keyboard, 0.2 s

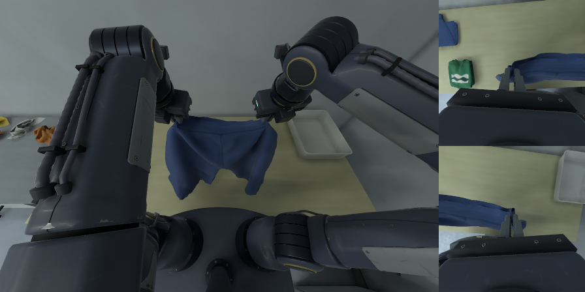R 137 301 311, 0 92 40, 98 -8 18, 4. L -124 301 308, 0 92 40, 99 7 -14, 8. Base. Head 0 55. Camera 822, 0 82 57, 100 0 0

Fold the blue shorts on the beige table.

R> f5 s22 k3 x1 L> f4 s23 k3 x1
